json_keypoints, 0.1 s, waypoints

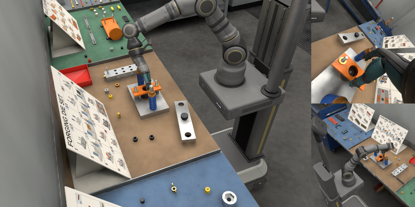R 481 -11 110, 0 0 -100, 0 100 0, 75, tips 13 -4 104, 20 82 106, 5 85 105. Base. Camera 707 864 825, -21 -70 -69, -94 34 -5
{"arm": {"points": [480.8, -11.1, 230.2, 480.9, -58.5, 110.2, 480.5, 36.5, 110.2], "thumb": [12.6, -4.2, 104.0], "index": [20.0, 82.0, 106.5], "middle": [5.4, 84.9, 105.2]}, "base": [0.0, 0.0, 0.000]}

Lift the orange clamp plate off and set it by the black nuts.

{"arm": {"points": [481.0, -10.1, 220.4, 480.1, -55.9, 100.7, 481.0, 34.1, 100.1], "thumb": [12.5, -1.8, 104.2], "index": [20.5, 83.0, 105.7], "middle": [5.5, 83.1, 105.3]}, "base": [0.0, -0.7, 0.000]}
